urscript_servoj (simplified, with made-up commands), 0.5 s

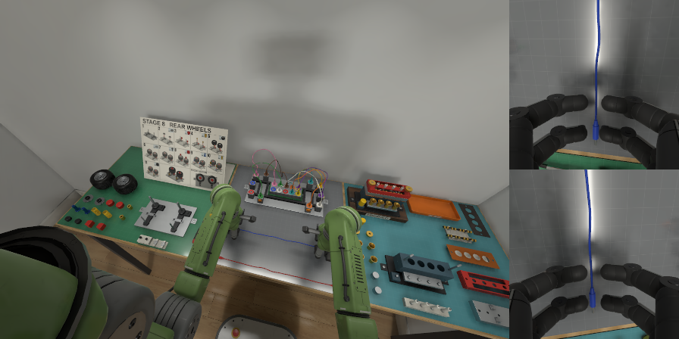R joints -5 -33 62 71 37 -114 44, 444 -170 879, 13 -1 -99, 99 -3 13, 12, tips 18 -14 130, 18 14 131, -18 14 130, -18 -14 130. L joints -5 -29 58 74 38 -116 41, 451 169 879, 14 -1 -99, -99 4 -14, 12, tips 18 14 131, 18 -14 130, -18 -15 130, -18 14 131. Torso joints 790. Base. Camera 108 16 1635, 65 14 -75, 21 -98 0
right: servoj([-0.0874, -0.5699, 1.0901, 1.2389, 0.6377, -1.9884, 0.7709])
right: rq_move(231)
right: set_thumb([0.018, -0.014, 0.130])
right: set_index([0.018, 0.014, 0.131])
right: set_middle([-0.018, 0.014, 0.130])
right: set_ring([-0.018, -0.014, 0.130])
left: servoj([-0.0794, -0.5102, 1.0100, 1.2847, 0.6669, -2.0180, 0.7121])
left: rq_move(230)
left: set_thumb([0.018, 0.014, 0.131])
left: set_index([0.018, -0.014, 0.130])
left: set_middle([-0.018, -0.015, 0.130])
left: set_ring([-0.018, 0.014, 0.131])
set_torso([0.790])
set_base([0.000, 0.000, 0.0000])

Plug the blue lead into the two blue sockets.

right: servoj([-0.0865, -0.5364, 1.0132, 1.2096, 0.5863, -1.8850, 0.7059])
right: rq_move(232)
right: set_middle([-0.018, 0.015, 0.130])
left: servoj([-0.0831, -0.4809, 0.9365, 1.2563, 0.6026, -1.9046, 0.6771])
left: rq_move(229)
left: set_thumb([0.018, 0.013, 0.131])
left: set_index([0.018, -0.015, 0.130])
left: set_middle([-0.018, -0.014, 0.130])
left: set_ring([-0.018, 0.014, 0.130])
